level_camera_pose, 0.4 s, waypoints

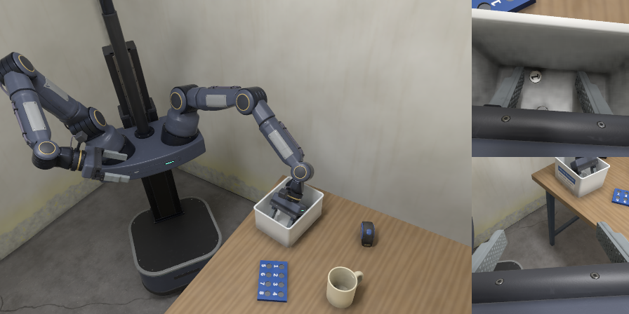R -414 731 878, 83 50 24, 30 -5 -95, 110. L 57 1012 824, -44 77 -47, -73 0 68, 62. Camera 1036, -5 63 77, 100 8 0
R396683469583550524530495405110 L514753456456577453427500568062

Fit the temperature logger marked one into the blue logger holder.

R396683469584550524530495405110 L514754455456577453428500569062
